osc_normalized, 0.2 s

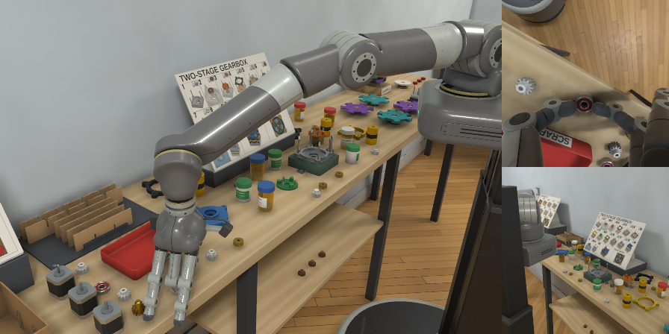R 588 535 11, 0 0 -100, -12 99 0, 23, tips 0 -26 158, 30 120 161, 0 20 160, -30 120 161. Base. Camera 221 1211 647, 28 -85 -44, -95 -32 1

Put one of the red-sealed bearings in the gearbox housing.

[-0.001, 0.003, 0.027, 0.000, 0.000, 0.000, 0.90, 0.000, 0.010, -0.003, 0.000, -0.031, 0.024, 0.000, -0.008, 0.003, 0.000, -0.031, 0.024, 0.000, 0.000, 0.000]
